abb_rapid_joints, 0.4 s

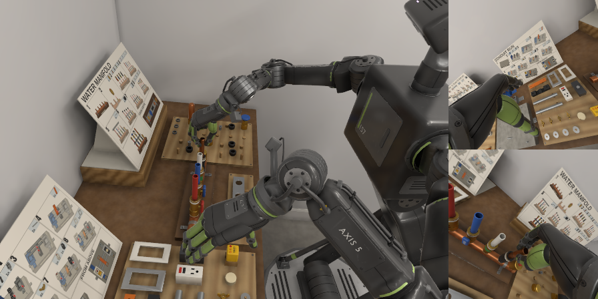R joints 64 40 -62 108 39 -89 61, 537 -169 980, 1 -3 -100, 100 -8 2, 7, tips 15 34 124, 23 56 125, 6 57 125, -10 43 56, -22 42 51. L joints 74 59 -50 107 64 -90 39, 519 299 1113, 0 0 -100, -100 0 0, 96, tips 15 12 123, 21 -106 124, 4 -106 125, -13 -107 122, -28 -104 102. Torso joints 449. Base. Camera 584 650 1635, -11 -76 -64, -99 8 8
T_ROB_R: MoveAbsJ [63.8,39.9,-62.3,108.2,38.8,-89.2,60.8], vmax, fine, tool0;
T_ROB_R: g_MoveTo 7.3;
T_ROB_R: Set_thumb [15.2,34.1,124.4];
T_ROB_R: Set_index [23.4,55.7,125.2];
T_ROB_R: Set_middle [5.7,57.2,125.2];
T_ROB_R: Set_ring [-9.9,42.7,55.6];
T_ROB_R: Set_little [-21.9,41.8,50.9];
T_ROB_L: MoveAbsJ [74.3,58.7,-49.6,106.8,64.4,-90.0,38.7], vmax, fine, tool0;
T_ROB_L: g_MoveTo 96.0;
T_ROB_L: Set_thumb [15.0,12.0,123.1];
T_ROB_L: Set_index [21.1,-105.6,124.2];
T_ROB_L: Set_middle [4.0,-106.2,125.3];
T_ROB_L: Set_ring [-12.6,-106.9,121.5];
T_ROB_L: Set_little [-28.1,-104.4,102.2];
Set_torso [449.5];
Set_base [0.0,0.0,0.0];

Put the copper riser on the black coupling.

T_ROB_R: MoveAbsJ [63.2,40.0,-62.5,108.2,38.2,-88.7,61.0], vmax, fine, tool0;
T_ROB_R: g_MoveTo 0.0;
T_ROB_R: Set_thumb [16.4,44.9,121.2];
T_ROB_R: Set_index [22.5,50.9,123.1];
T_ROB_R: Set_middle [5.8,50.1,122.1];
T_ROB_R: Set_ring [-10.0,42.5,55.8];
T_ROB_R: Set_little [-21.4,41.4,51.2];
